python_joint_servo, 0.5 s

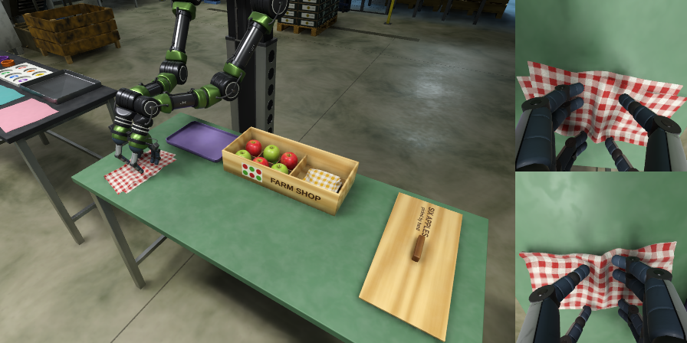R joints -17 33 68 -11 -64 -163, 703 -52 38, -2 0 -100, -100 -2 2, 31, tips 0 -25 145, 12 23 146, -12 23 146. L joints -18 34 66 -13 -63 -159, 703 38 34, -2 0 -100, 100 1 -2, 50, tips 0 34 145, 12 -33 147, -12 -32 146. Torso joints 638. Base. Camera 1263 894 772, -65 -41 -64, -53 85 0
right.servo_j([-0.294, 0.575, 1.191, -0.194, -1.113, -2.836])
right.gripper.move(0.031)
right.move_thumb(0.000, -0.025, 0.145)
right.move_index(0.012, 0.023, 0.146)
right.move_middle(-0.012, 0.023, 0.146)
left.servo_j([-0.322, 0.586, 1.159, -0.235, -1.100, -2.772])
left.gripper.move(0.050)
left.move_thumb(0.000, 0.034, 0.145)
left.move_index(0.012, -0.033, 0.147)
left.move_middle(-0.012, -0.032, 0.146)
torso.move(0.638)
base.move(0.000, 0.000, 0.000)

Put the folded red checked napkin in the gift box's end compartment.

right.servo_j([-0.295, 0.579, 1.138, -0.197, -1.073, -2.827])
right.gripper.move(0.032)
right.move_index(0.012, 0.024, 0.146)
right.move_middle(-0.012, 0.024, 0.146)
left.servo_j([-0.318, 0.609, 1.085, -0.238, -1.050, -2.763])
left.move_middle(-0.012, -0.033, 0.146)
